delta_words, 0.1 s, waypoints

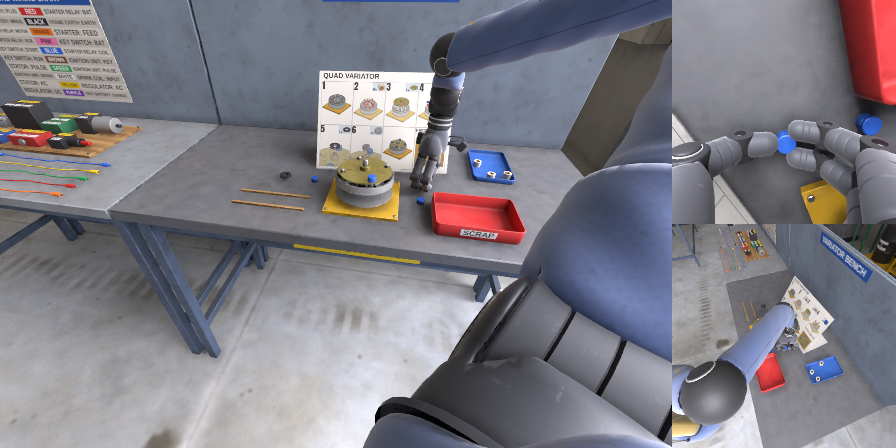R 263 480 769, -5 100 -7, -55 -9 -83, 8, tips 0 -17 157, 15 13 159, -15 14 160. Base. Head -43 39. Camera 484, 0 63 78, 100 0 0

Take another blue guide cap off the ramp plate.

R down 1 close 8t500501499i500499499m500498499 B500500500 E503500
